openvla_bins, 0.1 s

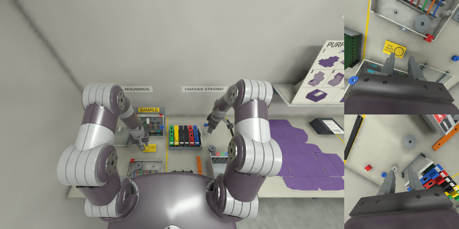R 255 95 807, 1 63 78, -62 61 -49, 37. L -183 189 777, 0 63 78, -98 16 -13, 37. Base. Head 0 52. Camera 846, 0 -62 -79

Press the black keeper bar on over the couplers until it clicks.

128 128 128 128 128 128 100 128 128 128 128 128 128 100 137 122 128 128 128
